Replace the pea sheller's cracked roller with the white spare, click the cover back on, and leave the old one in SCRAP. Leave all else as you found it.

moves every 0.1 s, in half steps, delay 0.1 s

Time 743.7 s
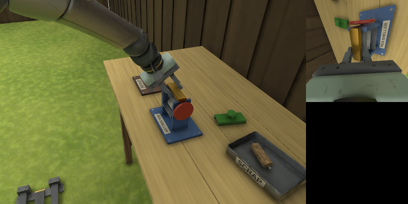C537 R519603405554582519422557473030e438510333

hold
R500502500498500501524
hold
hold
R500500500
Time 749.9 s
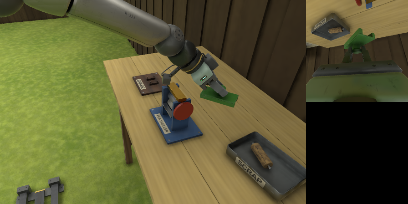C537 R547589388572569498503499600028e429511355

R434486523500538500500
R436494528500538500500
R438500532498538501500
R440506533498538501500
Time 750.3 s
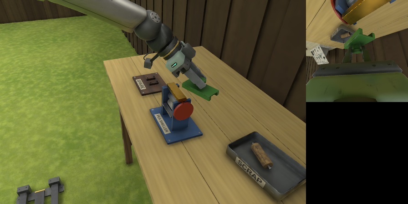C537 R535587392569569480528499596028e419511367

R444512531498538501500e485526540
R449514529500536500500
R465516520500528500500
R478516514500518500500
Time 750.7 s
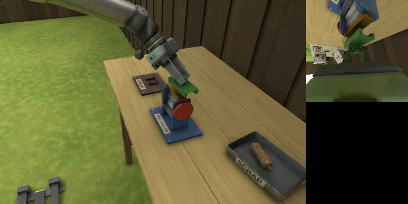C537 R523589398561569462554499584028e416517375

R492512506501510502500
hold
hold
R498500501
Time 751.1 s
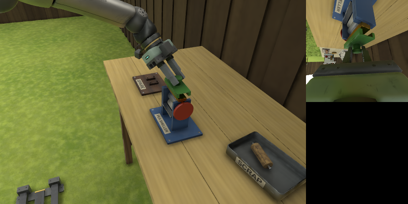C537 R521591399558570458559499581028e417519376

hold
R499502503
R499504503498500501500
R501512502
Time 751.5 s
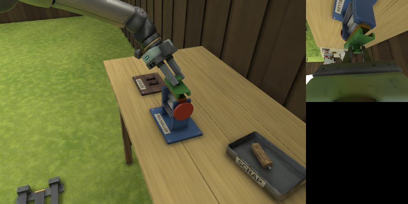C537 R521591400558570458559500581028e417519376

R500518500
R500522500
R500530500
R500542500
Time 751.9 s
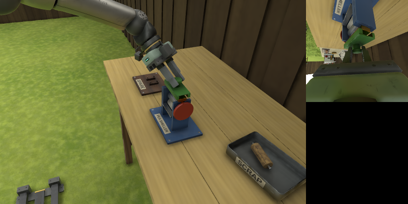C537 R521593400559569457559500581029e417521377

R497550499
R498538501
R499548503
R499550503
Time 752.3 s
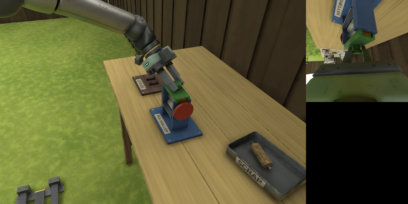C537 R521596399560568457559499581029e417522379

hold
hold
R499534503
R499522503
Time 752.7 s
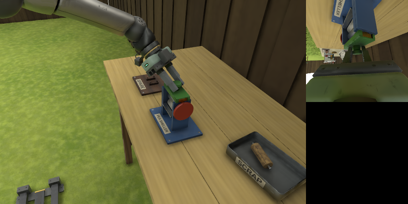C537 R521597399560568457559499581028e417522379

R499510503
R499500503
R499498503
hold
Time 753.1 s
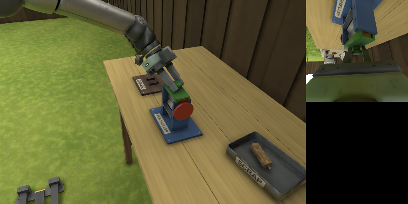C537 R521597399558569457559500581028e417521378

hold
R499498503499498503540
R499498503499498503540
R500500500501500502524
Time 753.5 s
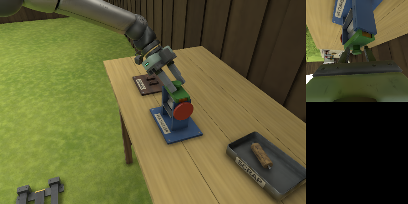C537 R521596400558570458559500581068e417521378

R501500497500500500500
R495492502
R484480514
R474468520
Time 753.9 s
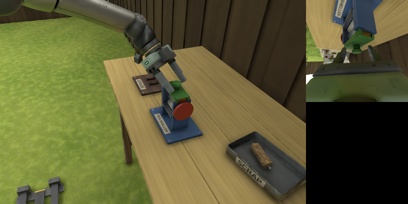C537 R519594401558570458559500581068e416520378

R470462522
R465448524
R457434530
R457434532
